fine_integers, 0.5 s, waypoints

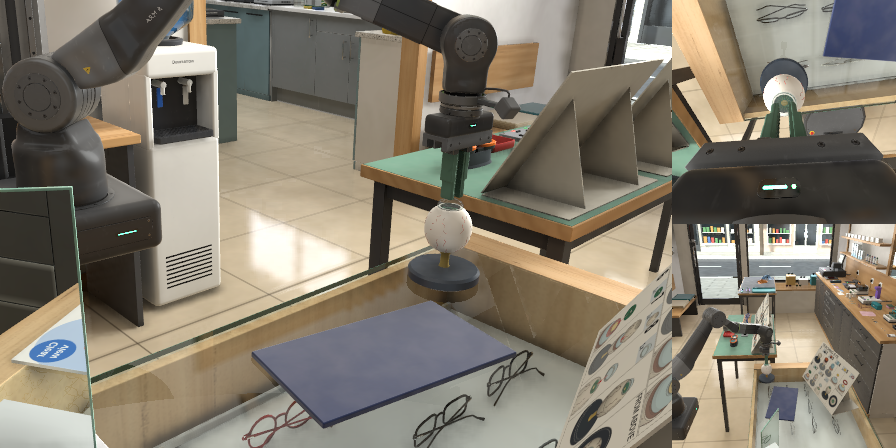R 568 414 950, 0 0 -100, 0 -100 0, 12. Camera 1195 -416 1264, -69 64 -35, 67 74 4
56801,41367,94954,31406,23,11,1183

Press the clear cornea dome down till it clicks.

56779,41354,94256,31425,23,35,1183
